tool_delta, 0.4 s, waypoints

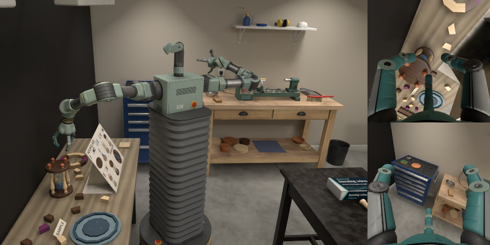R 203 427 2427, -38 19 91, 90 29 32, 142, tips 0 -82 147, 71 41 147, -71 41 147. L -650 768 1525, -20 98 1, 40 7 91, 58, tips 0 37 146, 32 -19 146, -32 -19 146. Base. Camera 1014, 1 37 93, 100 -4 0

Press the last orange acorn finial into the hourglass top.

R500500500500500500500 L553550457509528500501t500501500i501500500m500500500 B500500500
